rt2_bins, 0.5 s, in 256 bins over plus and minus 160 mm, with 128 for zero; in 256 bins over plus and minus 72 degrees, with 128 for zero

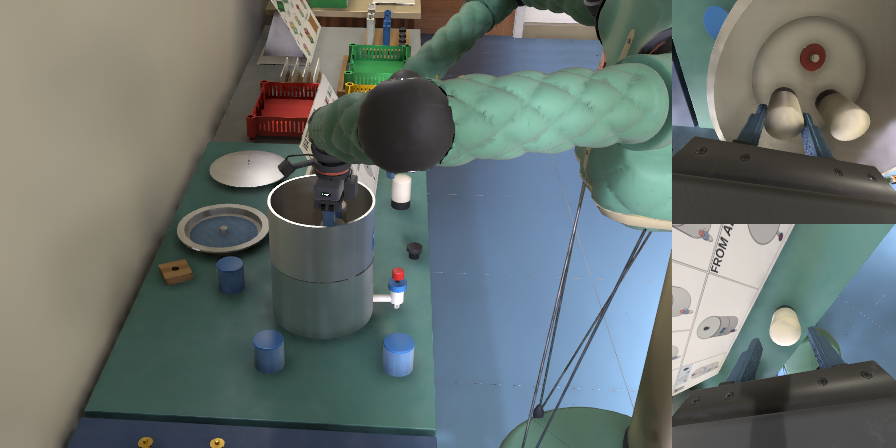R 507 -377 104, 0 0 -100, -72 -69 0, 64. L 643 99 217, -1 0 -100, -14 -99 1, 47. Base. Camera 550 1469 1058, 5 -85 -52, -100 -6 0

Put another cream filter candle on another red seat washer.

0 128 128 128 128 128 128 106 127 128 129 129 128 37 170 128 128 128
